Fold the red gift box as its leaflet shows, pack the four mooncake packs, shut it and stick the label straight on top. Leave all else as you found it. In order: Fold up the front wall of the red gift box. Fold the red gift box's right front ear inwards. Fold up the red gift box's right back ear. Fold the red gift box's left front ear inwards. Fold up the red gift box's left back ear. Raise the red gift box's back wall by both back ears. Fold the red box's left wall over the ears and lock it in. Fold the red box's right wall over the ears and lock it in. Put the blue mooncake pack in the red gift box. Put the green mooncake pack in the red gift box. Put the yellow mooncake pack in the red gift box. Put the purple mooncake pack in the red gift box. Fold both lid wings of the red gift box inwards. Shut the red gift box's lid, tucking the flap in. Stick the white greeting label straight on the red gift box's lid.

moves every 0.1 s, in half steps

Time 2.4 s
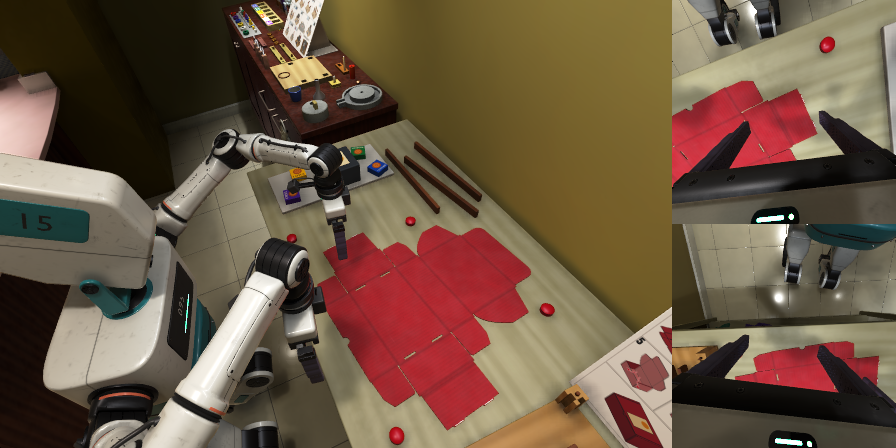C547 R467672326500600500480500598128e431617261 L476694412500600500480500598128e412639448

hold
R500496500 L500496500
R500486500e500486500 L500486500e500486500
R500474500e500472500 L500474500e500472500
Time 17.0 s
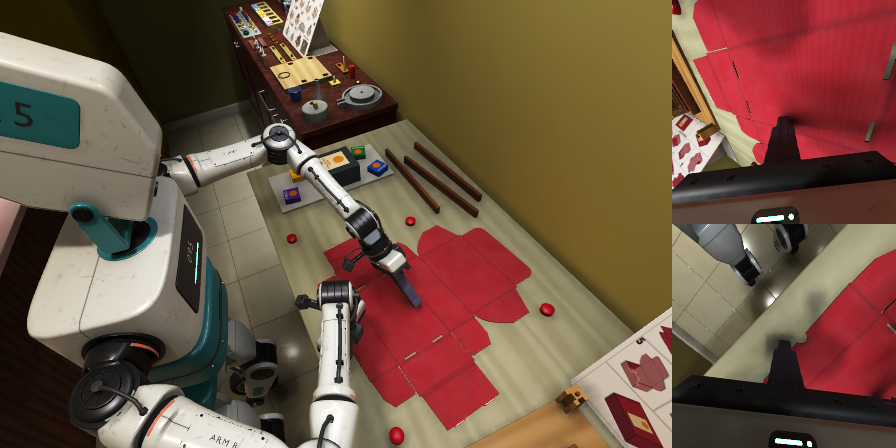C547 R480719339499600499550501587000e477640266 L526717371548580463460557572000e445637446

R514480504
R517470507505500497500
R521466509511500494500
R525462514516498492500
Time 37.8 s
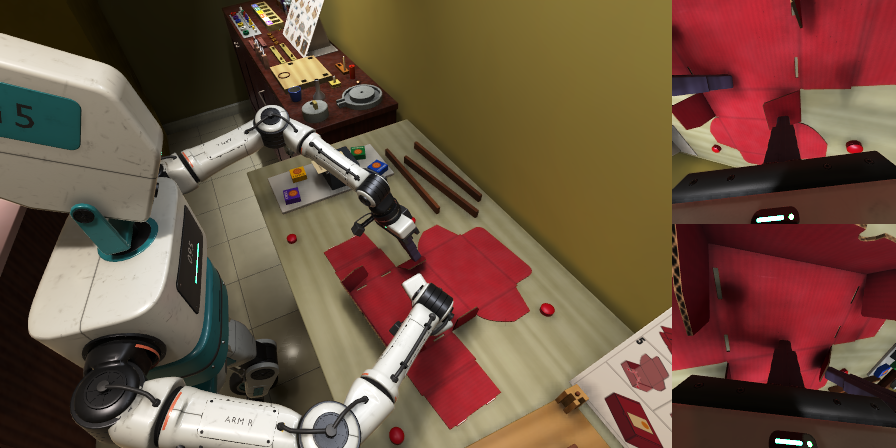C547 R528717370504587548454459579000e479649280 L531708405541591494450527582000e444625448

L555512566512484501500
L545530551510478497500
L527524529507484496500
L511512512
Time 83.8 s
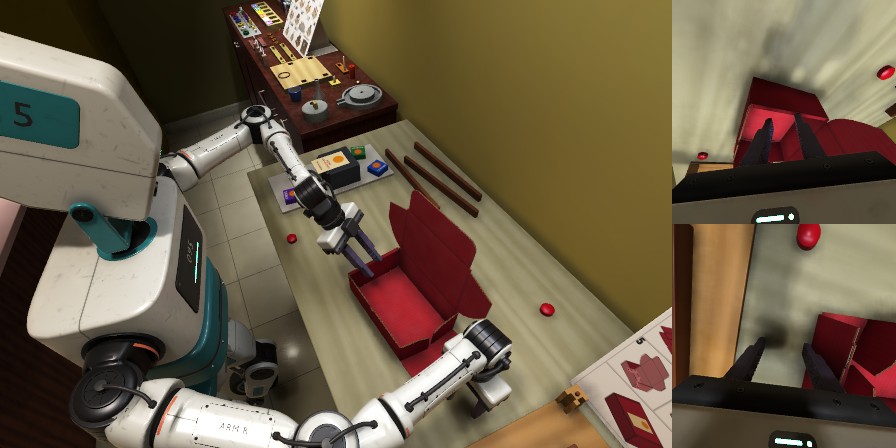C547 R543719314500600500451500587069e479645276 L500698388549585480549491587040e429634466

R491484514508500507500
R492474520516498509500
R487470527524498515500
R483468536527498517500
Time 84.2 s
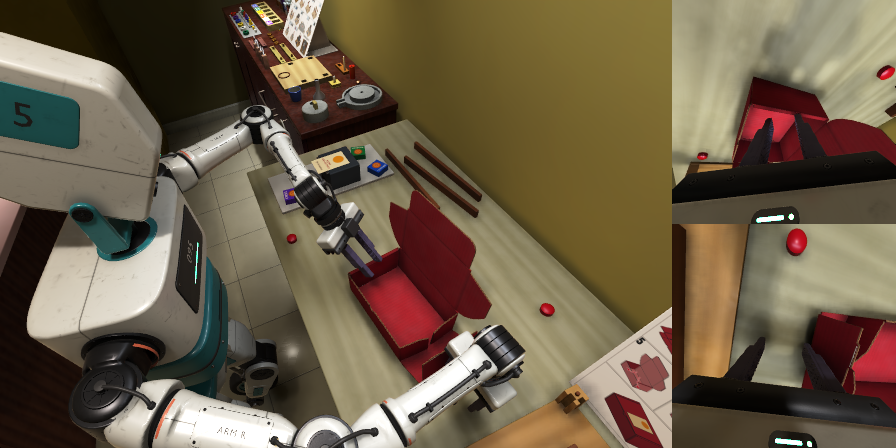C547 R541712317493599513452485587069e479644275 L500698388549585481549491587040e429634466

R478470543527498517500
R476476549527494517500
R479482550526490515500
R485486544524488515500
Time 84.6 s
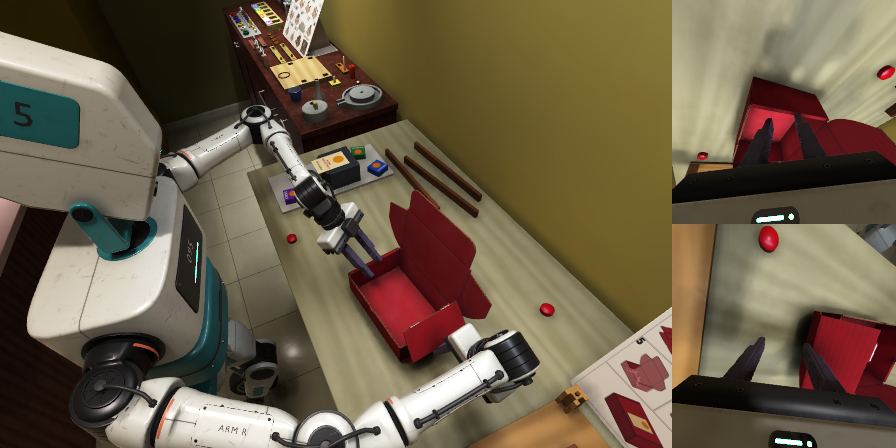C547 R536707327481593531451464579070e479644278 L500698388549585480549491587040e429634466

R489490535519488515500
R496494522511492508500
hold
hold
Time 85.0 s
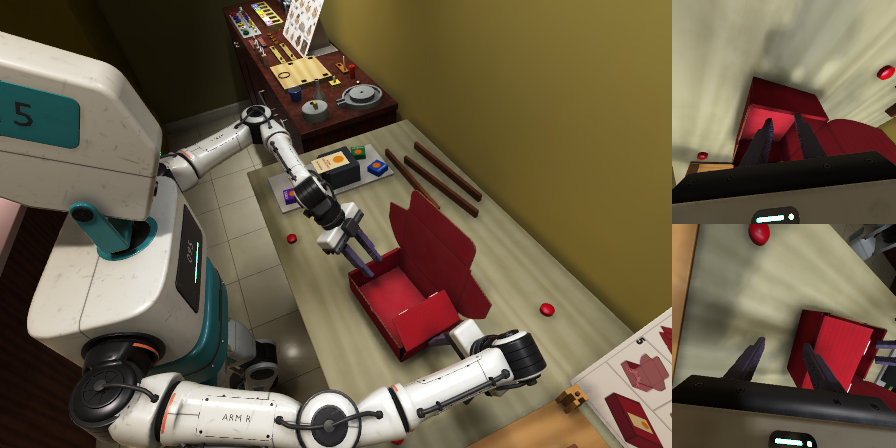C547 R534706331475590536449456574070e480644284 L500698388549585480549491587040e429634466

hold
R497482515508494507500
R489466531514488509500
R481470549503482501500
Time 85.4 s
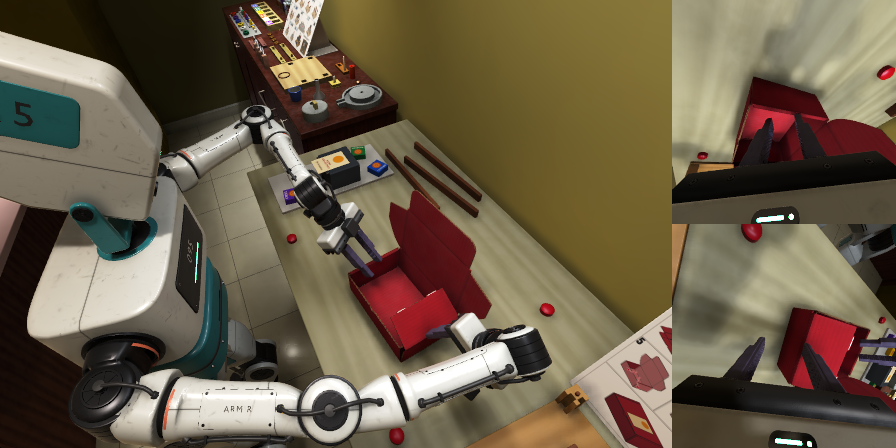C547 R533701335470587539446451569070e481642288 L500698388549585480549491587040e429634466

R476488553489480492500
R481500546484484488500
R490506532487488489500
R493508526490490490500e500496500
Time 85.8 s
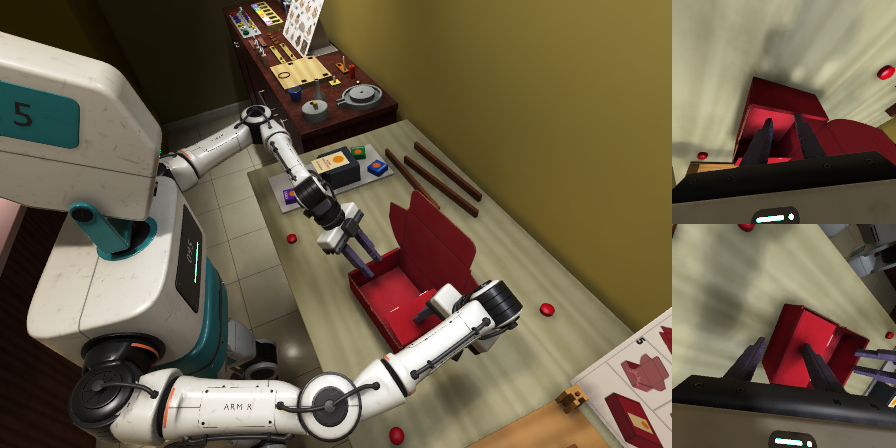C547 R528699344475593526435463566070e481641289 L500698388549585480549491587040e429634466

R493508526489490488500e503490501
R495508521484488483500e503490501
R498508517481488481500e499496503
R502508512482490478500e503492501
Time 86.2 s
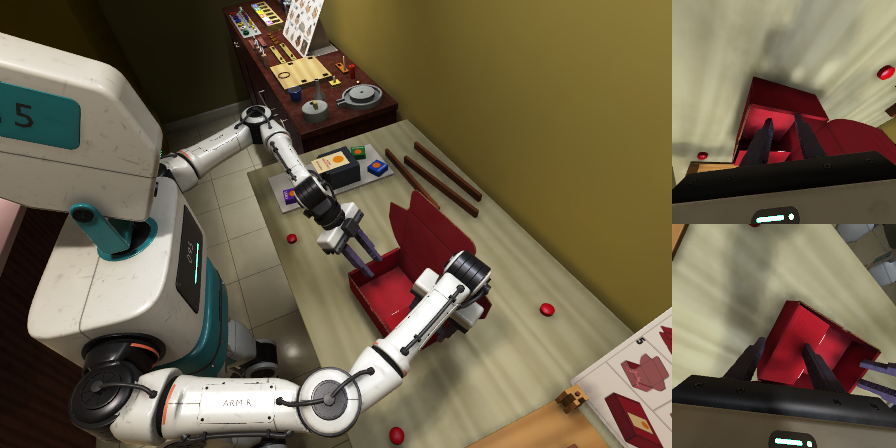C547 R527700348486598513425481564070e481640290 L500698388549585480549491587040e429634466

R506506508483490480500e499492503
R511506503483488480500e501490506
R514506504484488479500e501494506
R512510501485486481500e499494498
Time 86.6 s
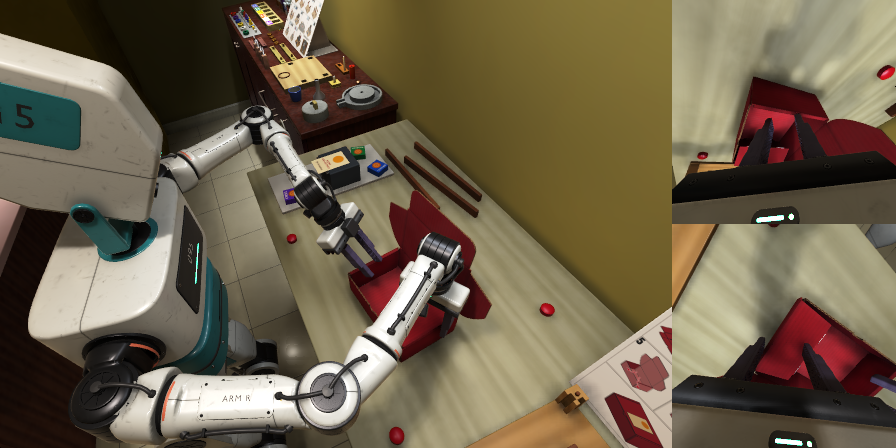C547 R528700349502600500418502558070e481638290 L500698388549585480549492587040e429634466

R508510498487484480500e502492495
R508512494485484476500e501498488
R507510496484486474500
R507506496483484473500
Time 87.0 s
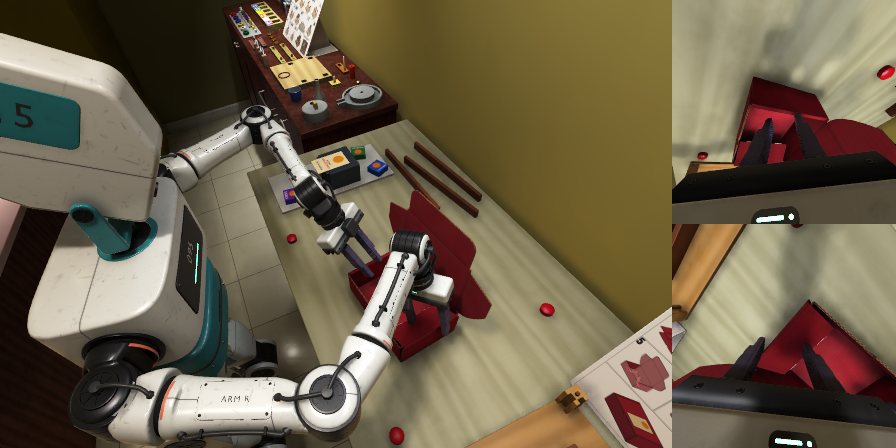C547 R529702348521597489415524547070e481637289 L500698388549585480549491587040e429634466

R507502496484482470500
R505500497487480471500
R504498500488478473500
R504498500488476473500
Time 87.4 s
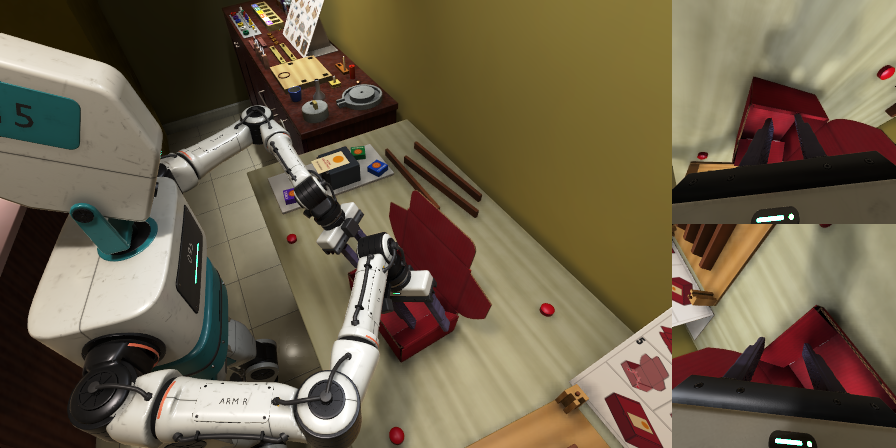C547 R529701348545588485417547530070e481635286 L500698388549585480549491587040e429634466

R503500501490474473500
R505504497492476477500
R507508496493480483500
R512512496495496491500
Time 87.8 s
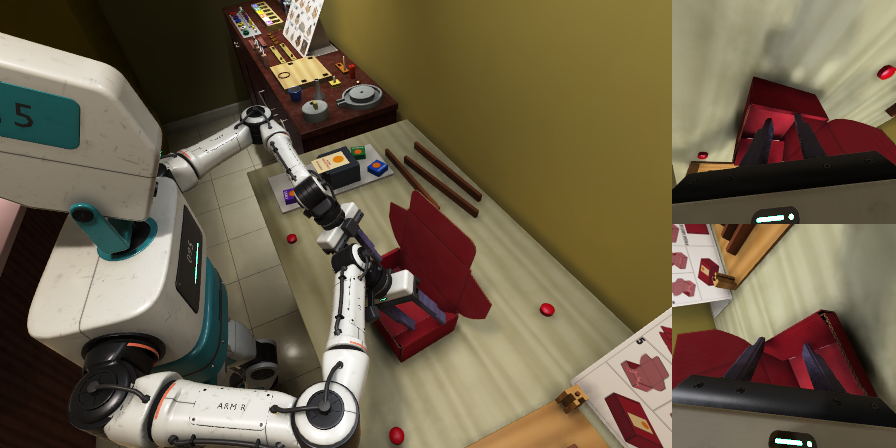C547 R528700349560580491422560515070e481635282 L500698388549585480549492587040e429634466

R515516499497512499500
R514512501498514501500
hold
R506506499
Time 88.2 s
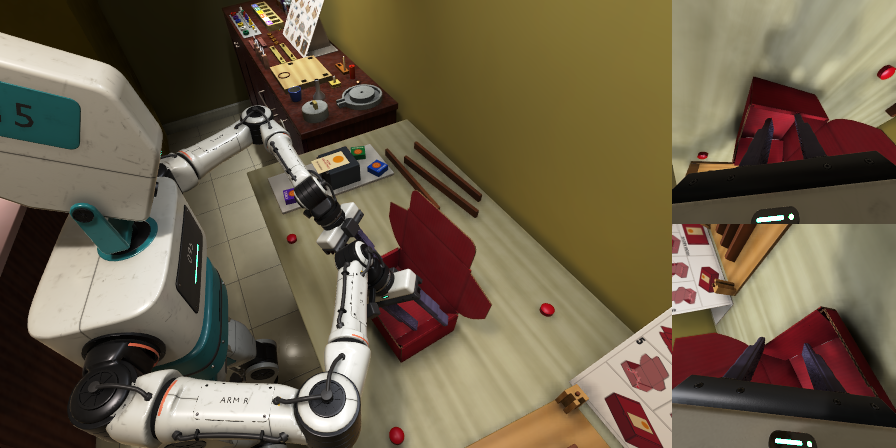C547 R530702349560579486424561520070e481636285 L500698388549585480549491587040e429634466

hold
R506506499500498500500
R504512495500490500500
R503518494500480500500
R503522489498472501500
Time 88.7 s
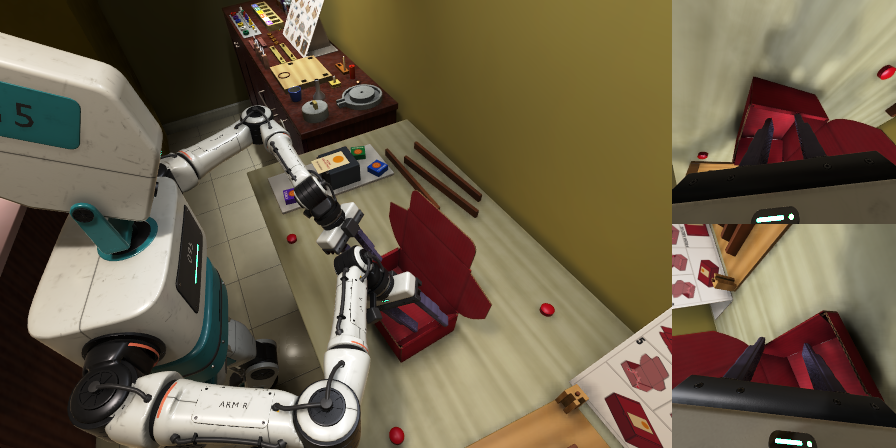C547 R530702349561579489423562516070e481637282 L500698388549585480549492587040e429634466

R504524486498470501500e492496447
R504534486499468503500
R504544486496468502500
R503554485490474503500
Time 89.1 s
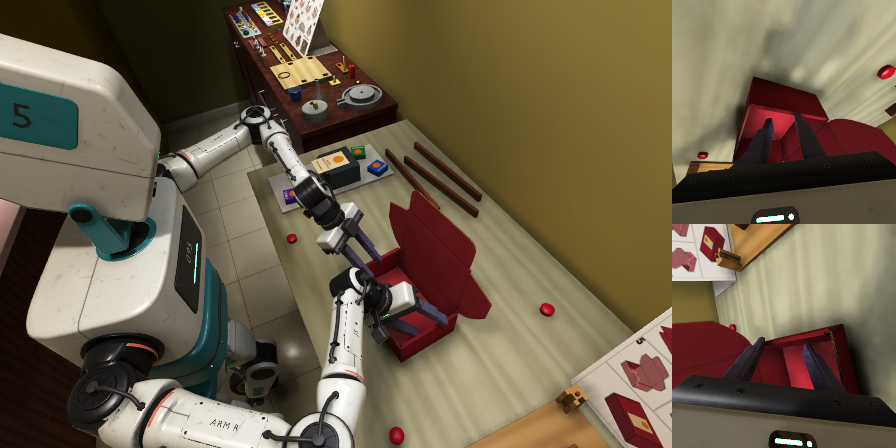C547 R530703348564576507424564497071e479636271 L500698388550584480549491587040e429634466

R503560485487482505500
R503550485483490507500
R505532484482496509500
R507516483480498509500
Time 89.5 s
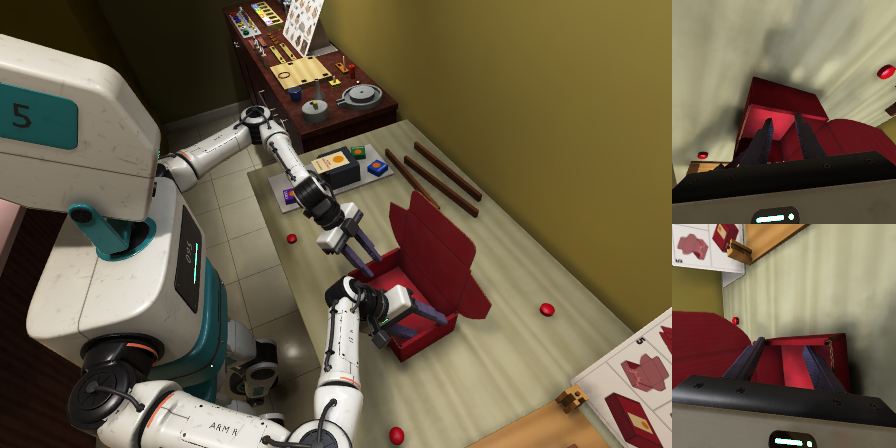C547 R530704348567573507428568487071e479636270 L500698388550584480549491587040e429634466

R505504484480500506500
R506502486
R507502487491502505500
hold
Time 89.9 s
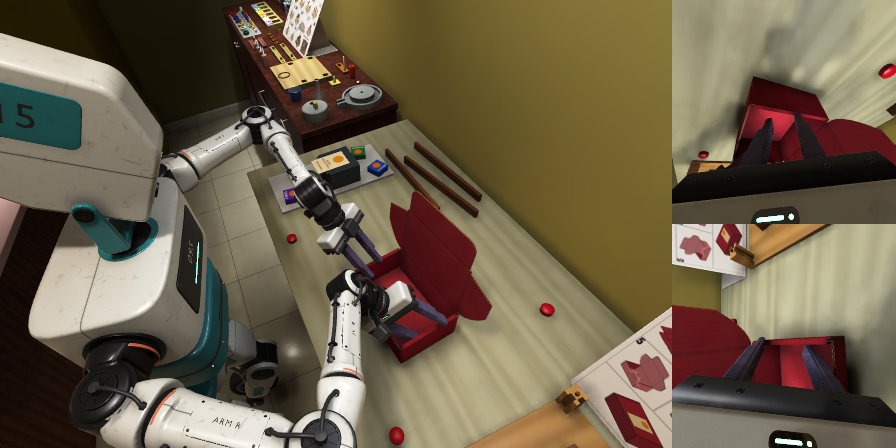C547 R530704347566575502427565482070e479635273 L500698387550584480550492586040e429634466

hold
R507516492490502498500
R508528494486504494500
R506540494489506497500
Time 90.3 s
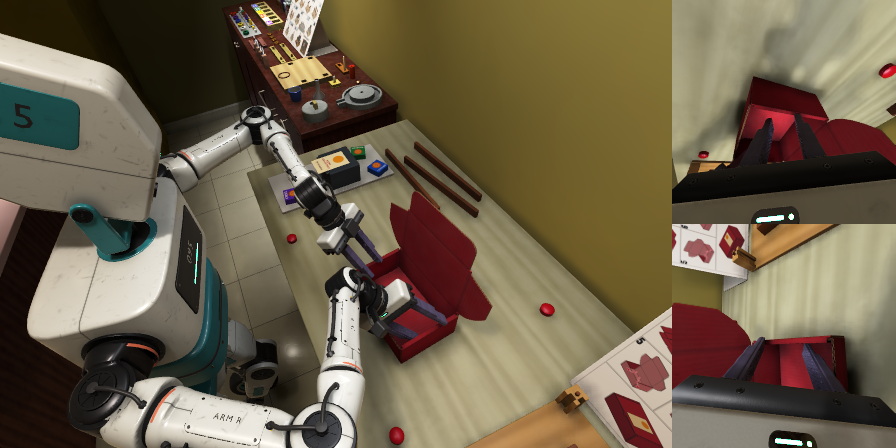C547 R530704347568573498428567481071e480635276 L500698387550584479550492586040e429634466

R506546494494506501500
R505546493496504505500
hold
hold
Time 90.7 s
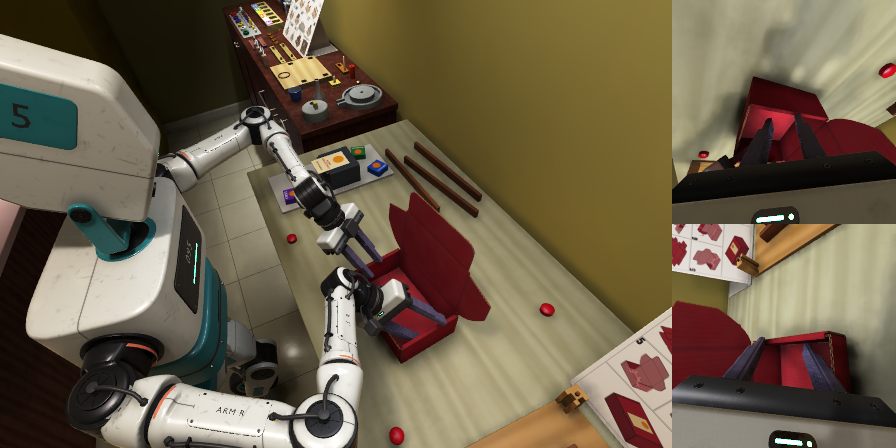C547 R530705347572569495431571483071e480637278 L500698387550584479550492586040e429635466

hold
hold
R503548494498504513500
R504554495498508513500
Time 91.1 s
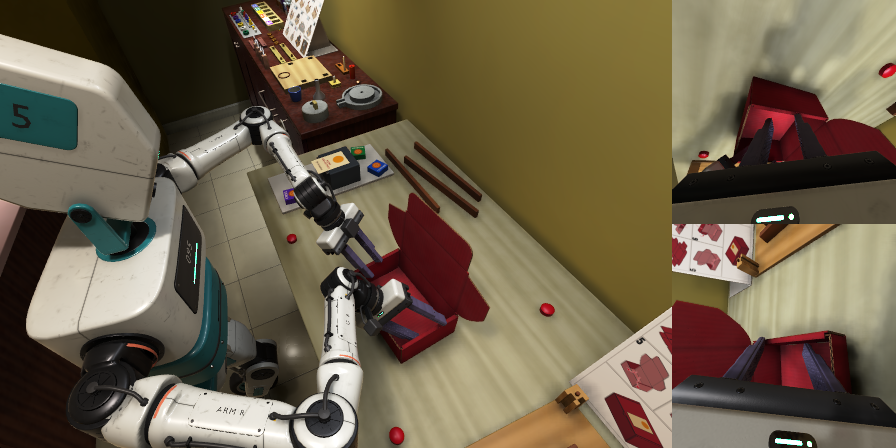C547 R530705347572569495431571483070e480637279 L500698387550584479550492586040e429635466

hold
R503554494498504513500 L495540498
hold
hold
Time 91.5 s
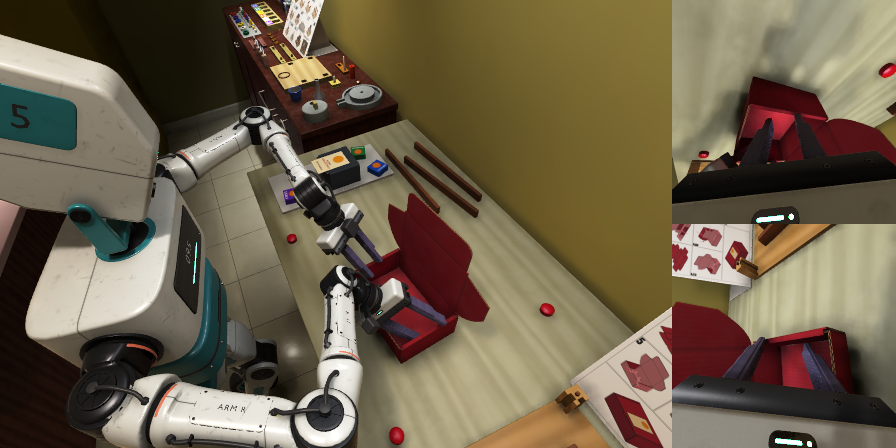C547 R530705347573568493432572485071e480638280 L500698387550584479550492586040e429635466

R503518496502512517500e501496511 L495512498
R502484499507520517500e503476514 L492484502498498513500
R498444496504516512500 L485454519498494510500
R491412496504508507500 L480428543498490505500
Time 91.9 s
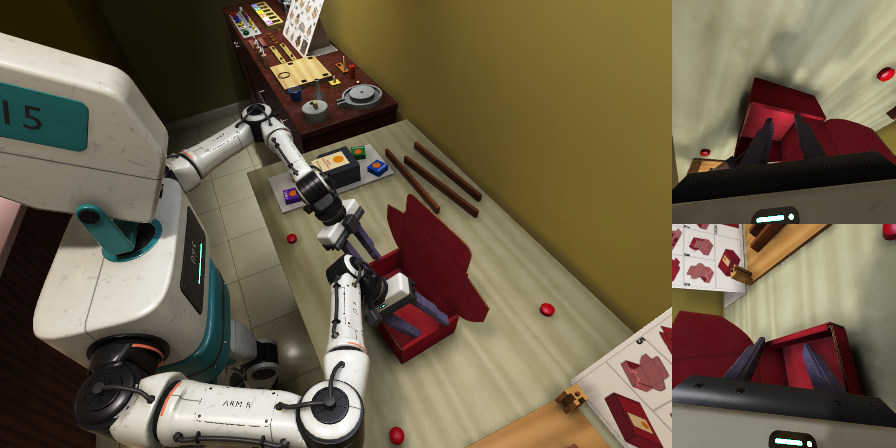C547 R531703347568572488427568493070e481634282 L499696388546586479549494587040e428632467

R490430490506504506500 L478446548498488505500
R497474490 L490484528
L501502506
hold
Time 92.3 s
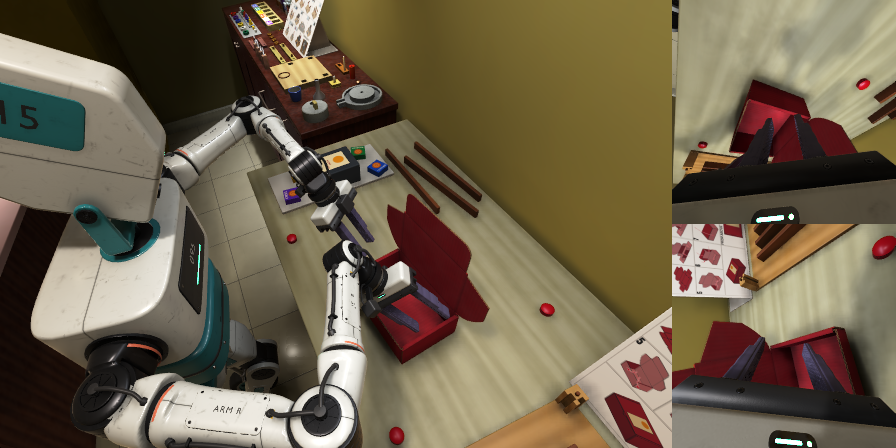C547 R529691346566575489425566497070e480629279 L496687395545587481544497590040e423629470

hold
R494482485505502504500 L487488532501492502500
R490468469512506510500 L476478565500486504500
R495470460518510513500 L470474584498482505500
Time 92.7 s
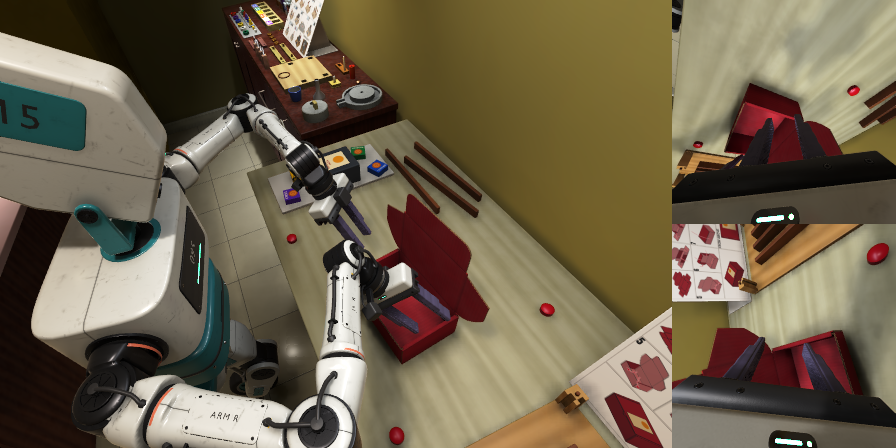C547 R528687342563577491422563501070e479628274 L494684402545588484539497592040e418628473

R501482454523512517500 L468478594499478507500
R506490452524512519500 L468478598500476509500
R506492452526512518500 L468478598500476509500
R506492452526512518500 L469478600500478509500e435494523
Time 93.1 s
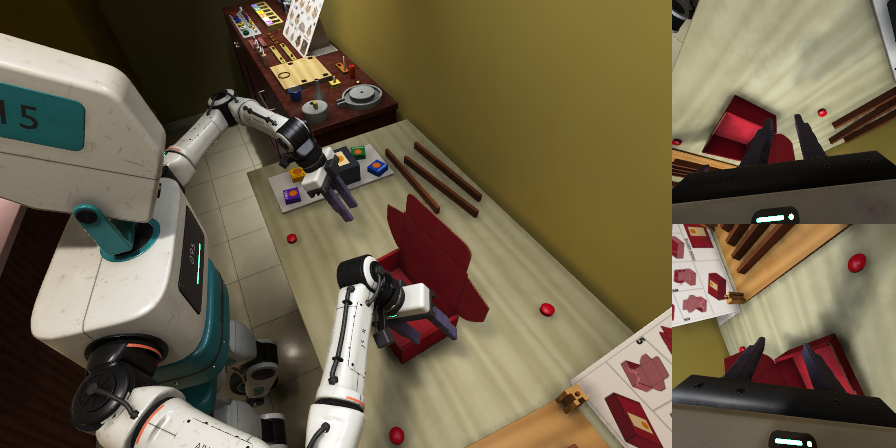C547 R529684332552586500416551519070e475629259 L487679423542590490523500597040e404627481

R504492452525512521500 L469478600498478510540e440490516
R505492454525512521500 L468478598498476510540
R505492454526512518500e468504449 L468478598500476509540
R507490453526512518500 L468476598500478509540
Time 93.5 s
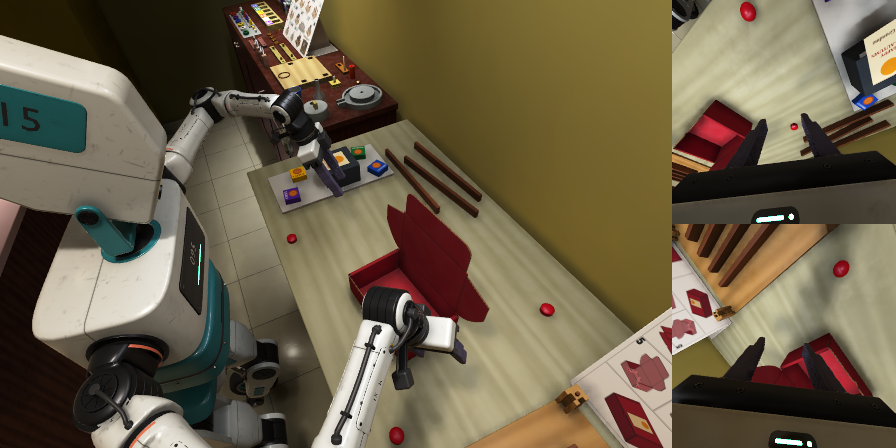C547 R530682323540591512412535533070e468630247 L481674442538592495508502600063e391627484

R507490453524512519500 L468476598500478509540
R505490454524512519500 L469478600501476511540
R504490457523512517500 L467480599501476511522
R504492473515508510500 L468478598500476509500e474498502
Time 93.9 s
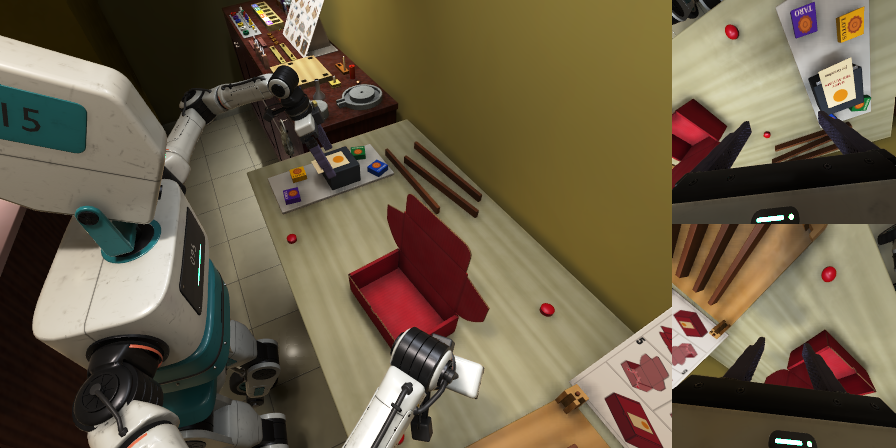C547 R531679312528592528412512547070e462632239 L472668467530595501488502599125e383628485

L468476598500478509500e480494501
R501502502500500500500 L467478599500478509500e487494500
L467478599500476509500
R500500500 L468476598502476508500
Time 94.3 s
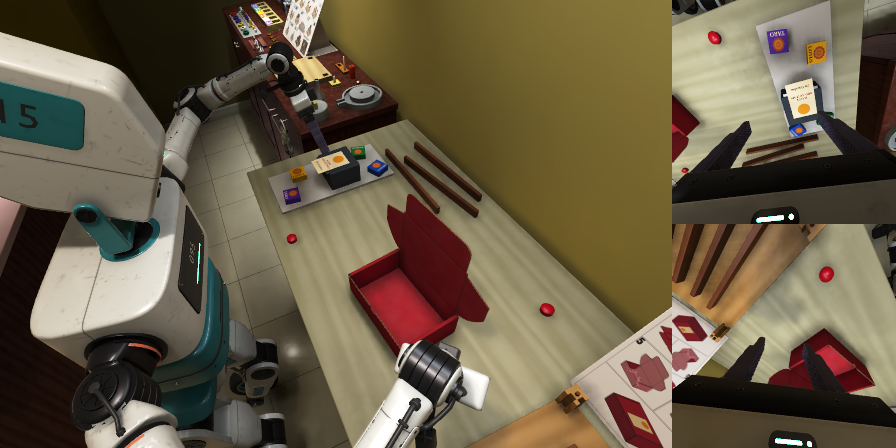C547 R531679311526592529413510548070e462631238 L465663488524597505471502596125e380627485

L471478590502478508500
L482486555501486506500
L494496519
hold
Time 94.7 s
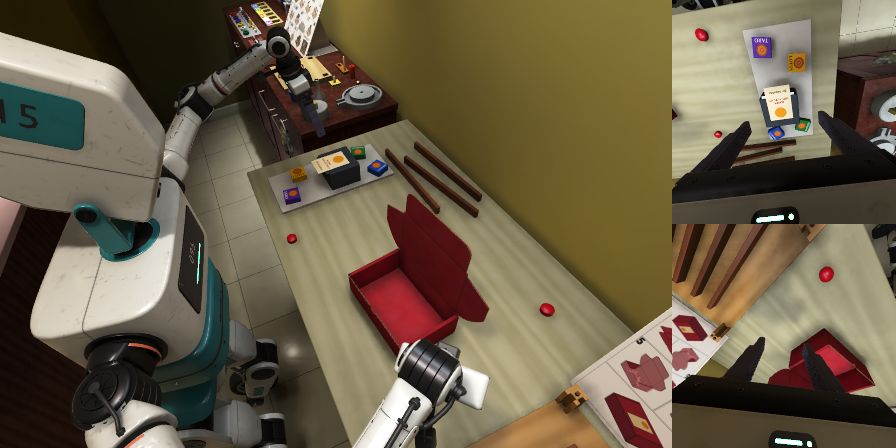C547 R531679311527592529413510548070e462631238 L461660501519598507461501592125e381626485

hold
hold
hold
R497500499 L500500500
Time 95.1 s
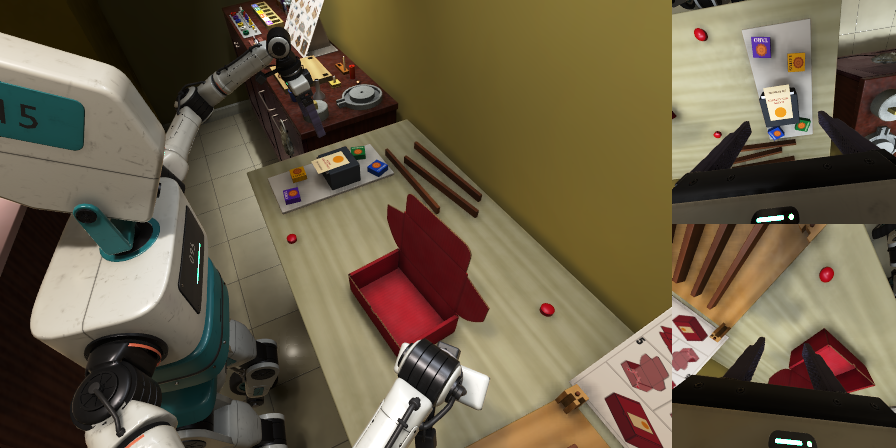C547 R531679311527592529413510548070e462631238 L461660501519598508461500592125e381626485

L497500499
hold
hold
R500500500
hold
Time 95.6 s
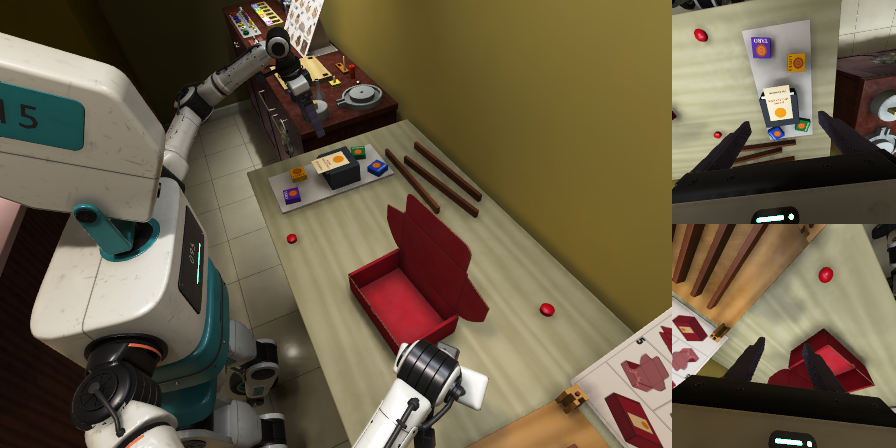C547 R531679311527592529413510548070e461631238 L461660501519598508462500592125e381626485

L517510502501496497460
L553530506503488496460
L579548508504482495460
L589554509503480494500
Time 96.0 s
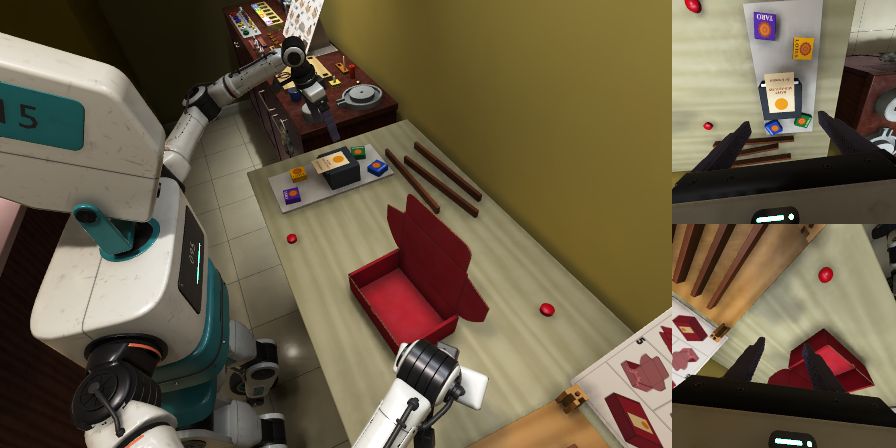C547 R531679311527592529413510548070e461631238 L473667502520597512453499588119e387626484

L589552509504478491500e553498490
L587552510504478491461
L587550510505480493500
L589552509505480493500
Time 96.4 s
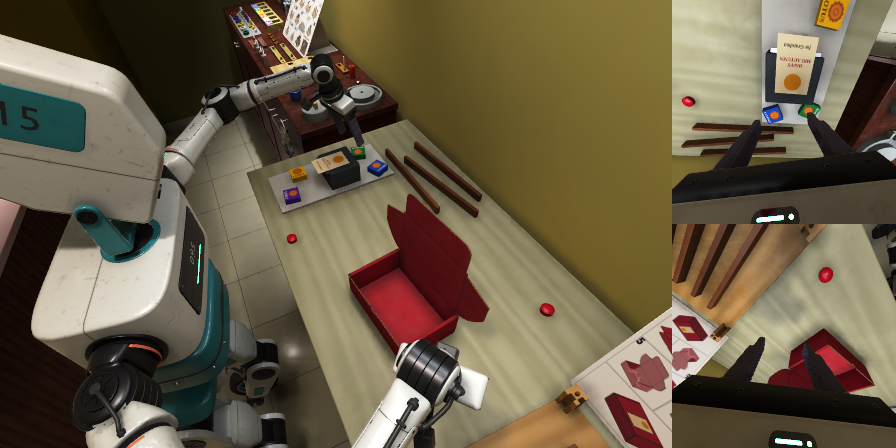C547 R531679311527592529413510548070e461632238 L489677504522596517441500581085e401626481

L587556510505480493500
L581562511505482493500
L568572509505484493500
L548584509504490495500
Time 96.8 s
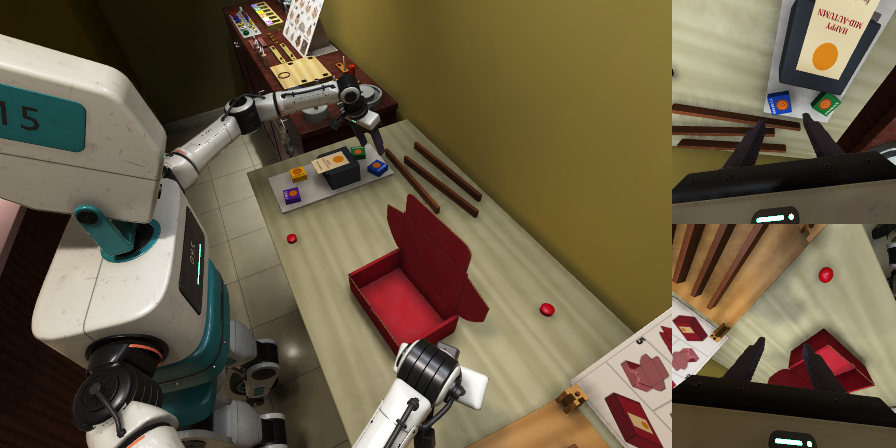C547 R531679311527592529413510548070e461631238 L508694506524594524430500571069e417631475

L526574507503496496500e525526487
L512540505501498497500
hold
hold
hold
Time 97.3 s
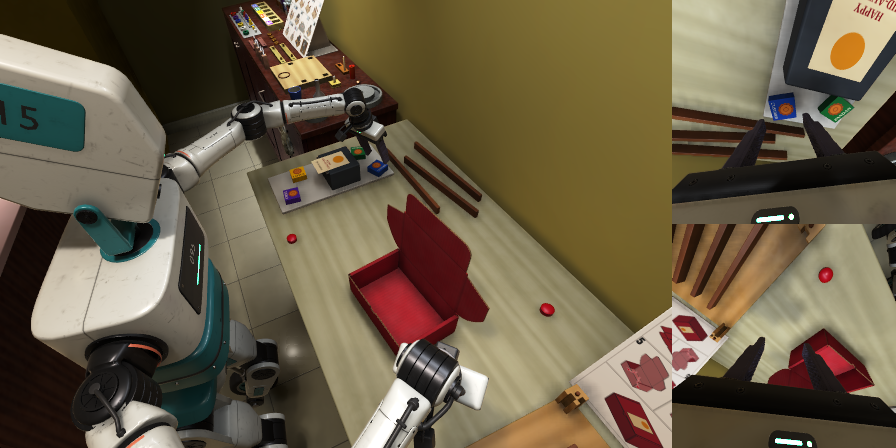C547 R531679311527592529413510548070e461631238 L510701507524594524429500570069e421635472

hold
hold
L498498501
hold
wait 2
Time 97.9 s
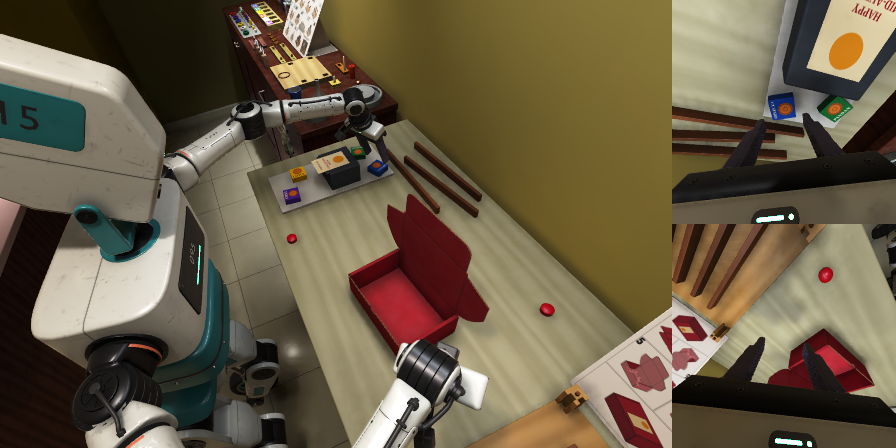C547 R531679311527592529413510548070e461631238 L510701507524594524429500570069e420634473

L502536499500498500500
L502570499500496500497
L500568500
L502542499500500500500
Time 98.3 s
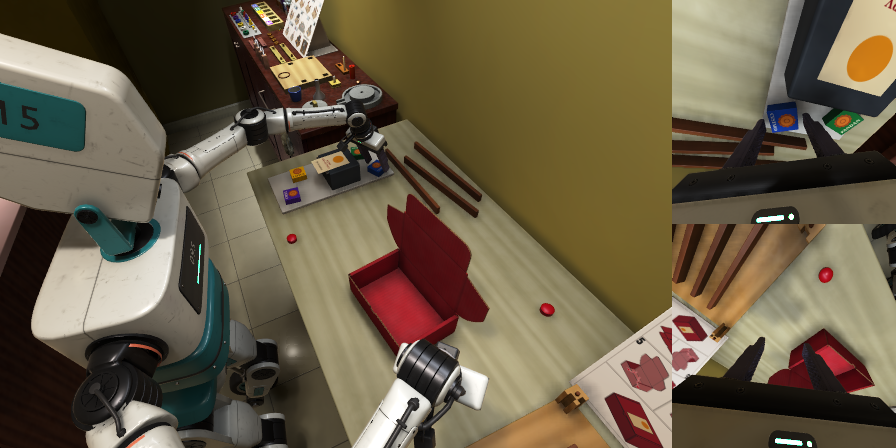C547 R531679311527592529413510548070e461631238 L510712507524594525428500569069e421639472

L499520498
L500506500500500500497
hold
L500500500500500500497
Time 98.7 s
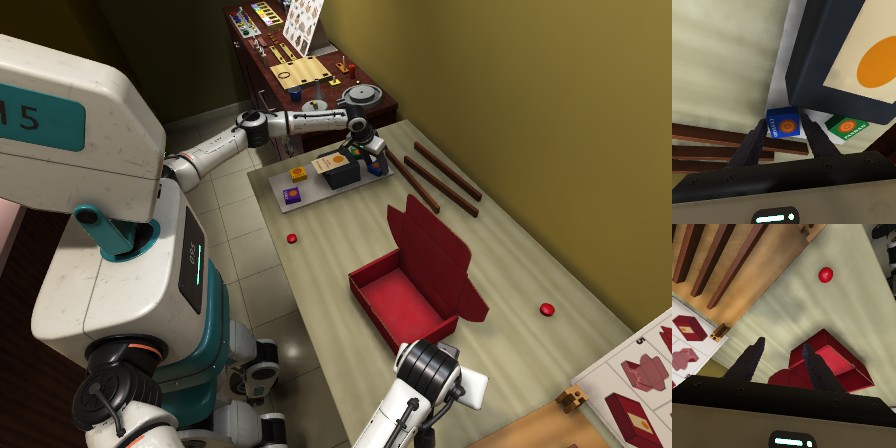C547 R531679311527592529413510548070e461631238 L510714507524594525428500569063e422640471

hold
L500500500500500500497
hold
L500500500500500500497
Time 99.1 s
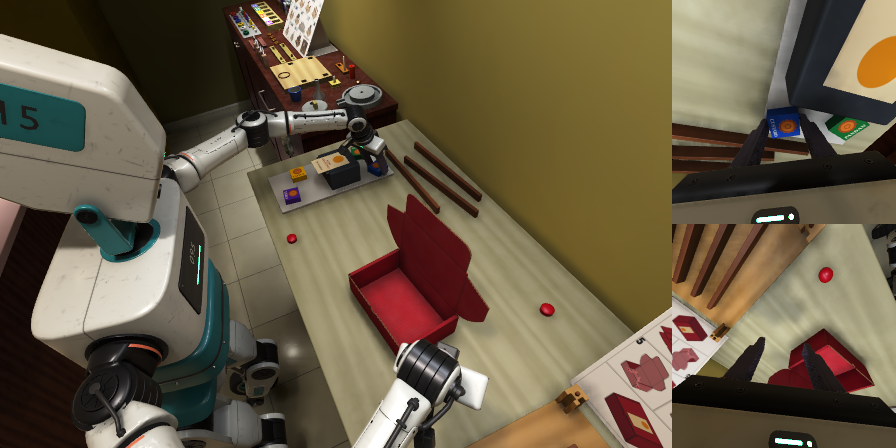C547 R531679311527592529413510548070e461631238 L510714507524594525428500569057e422640471

hold
L500500500500500500497
hold
L500498500500500500497
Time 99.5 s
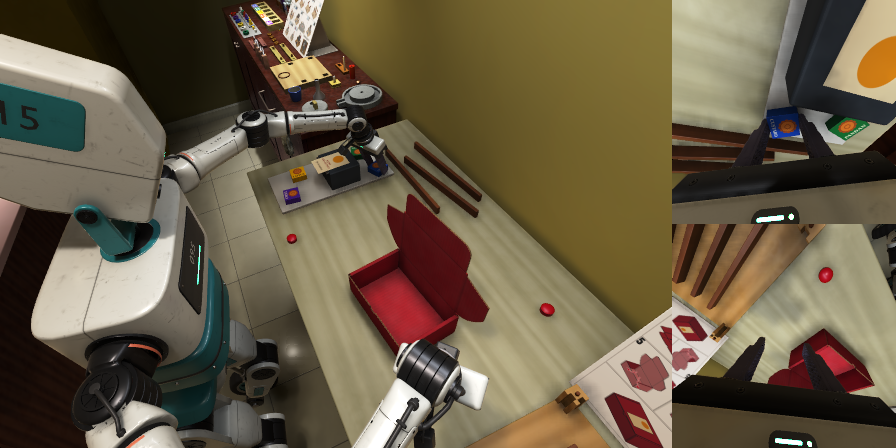C547 R531679311527592529413510548070e461631238 L510714507524594525428500569052e422640471

L500486500
L500466500
L497434499
L494408492
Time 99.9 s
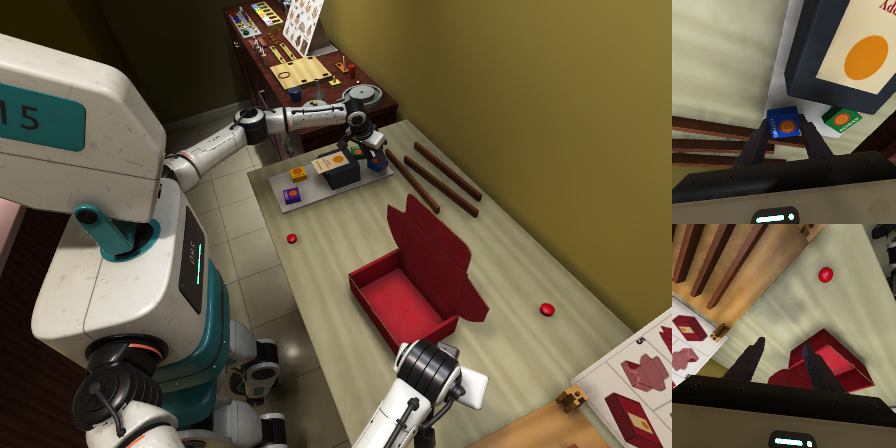C547 R531679311527592529413510548070e461631238 L510707507524594525428500569051e421637472

L491404471500502500500e483454511
L487416446e480454513
L484442423498504501500
L480468407498506501500
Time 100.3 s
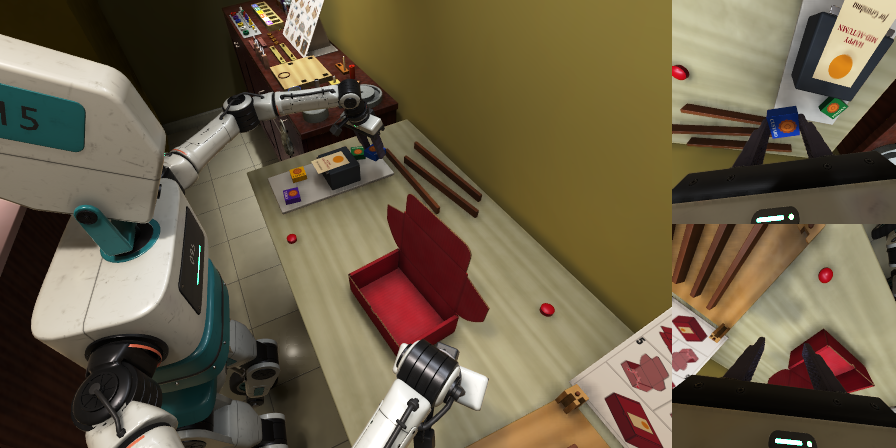C547 R531679311527592529413510548070e461632238 L507689496524594524429500571051e416629475

L481482399500506500500
L480488395500506500500
L482488394498506501500
L482490394498506501500e511490494
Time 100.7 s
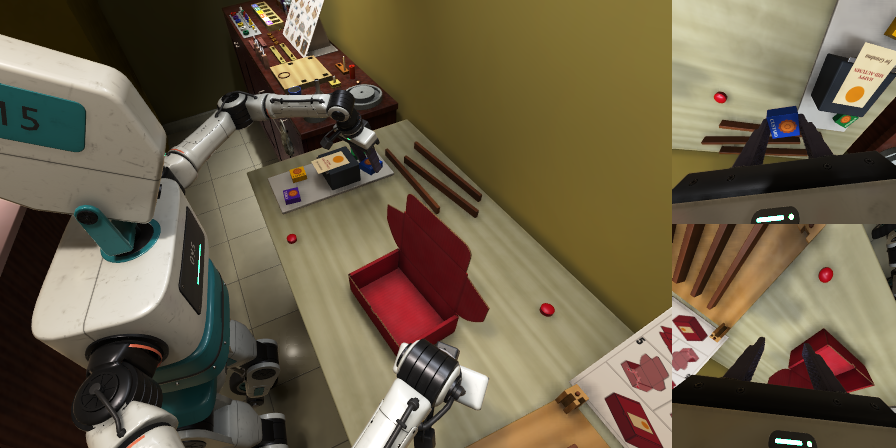C547 R531679311527592529413510548070e462632238 L503685474526594524432500574051e413628477

L482490394498506501500e516488492
L480490395498506501500e517486489
L480492395498506501500e524490485
L480490395499506503500
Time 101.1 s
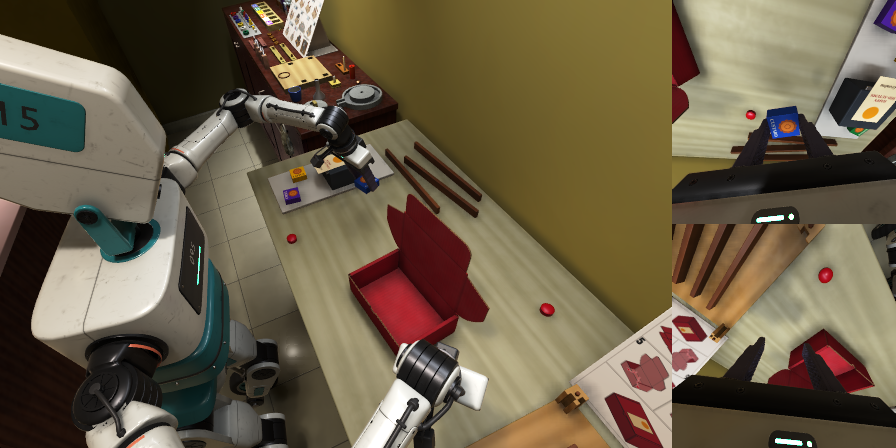C547 R531679311526592529413510548070e461632238 L499683451527594522436500576051e416625474

L485488395498506501500
L489492395498506501500
L501494395498506501500
L514498395498508501500e559486448
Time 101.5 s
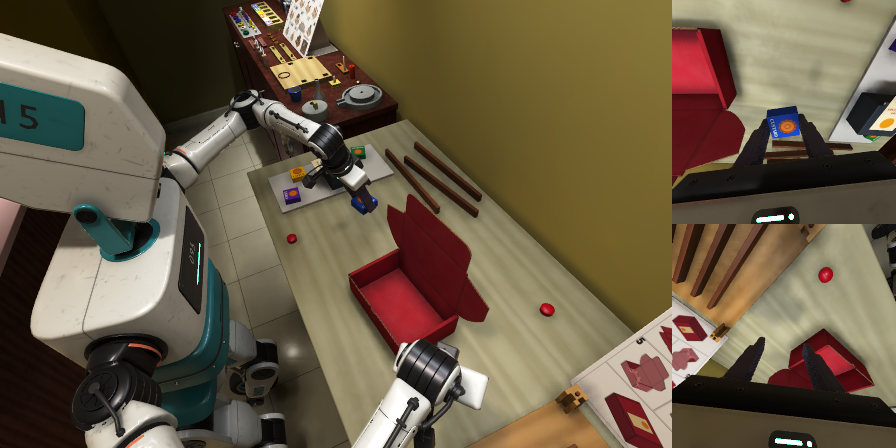C547 R531679311527592529413510548070e461631238 L497681427527594521439500579051e426624467

L531502400500508500500
L542504405500506500500
L550506406500506500500
L552506407500506500500
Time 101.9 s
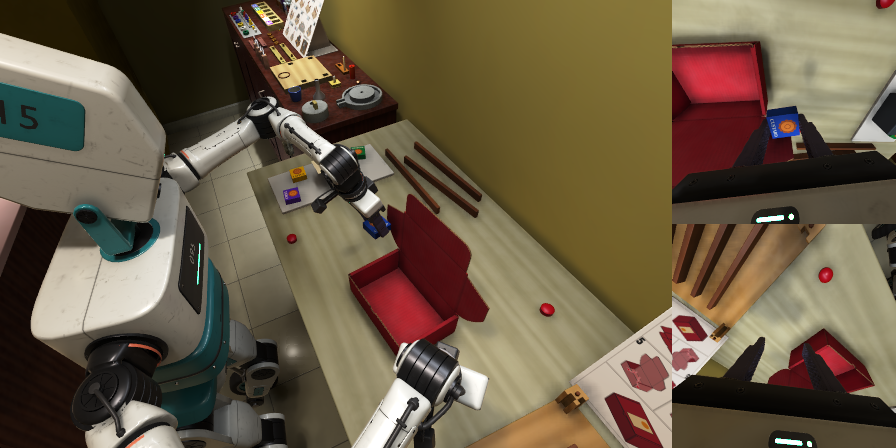C547 R531679311527592529413510548070e461631238 L505682406528594520443499582051e440623452

L553506408499506498500e549498417
L553506408499506498500e541496415
L553506408499506498500
L552508407499508498500
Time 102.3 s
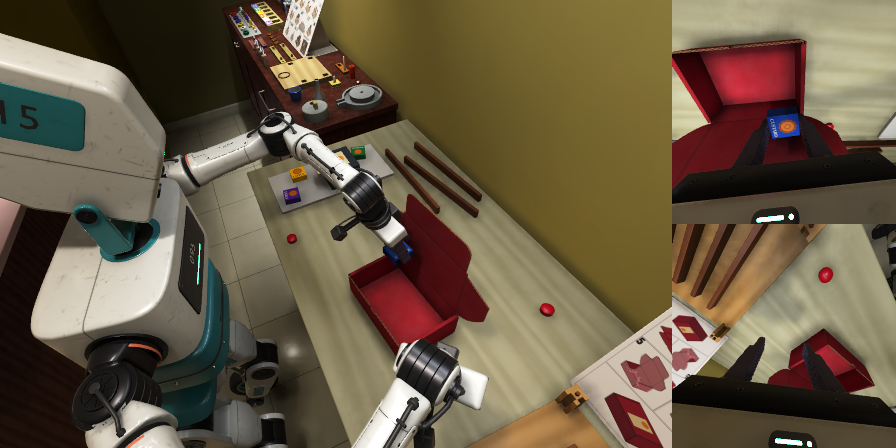C547 R531679311527592529413510548070e461631238 L516683386528594519446499584051e451623432

L553510408499508498500
L552514411499506498500
L549534426499506498500
L542550446
